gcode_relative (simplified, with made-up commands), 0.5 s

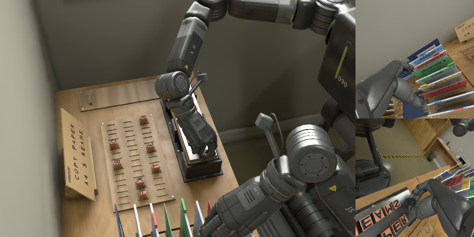R 450 -105 96, 0 -1 -100, -40 92 -1, 15, tips 15 31 124, 25 61 125, 6 62 125, -10 43 56, -22 42 51. L 551 230 324, -1 0 -100, -100 0 1, 96, tips 15 12 123, 21 -106 124, 4 -106 125, -13 -107 122, -28 -104 102. Base. Camera 777 508 1015, -25 -61 -75, -93 37 1

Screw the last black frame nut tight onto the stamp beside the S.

T1 G91 G1 X-0.8 Y0.1 Z0.8 A-0.3 B-0.1 C-30.1 S0.0
T1 M100 (thumb) 0.7 1.1 -0.8
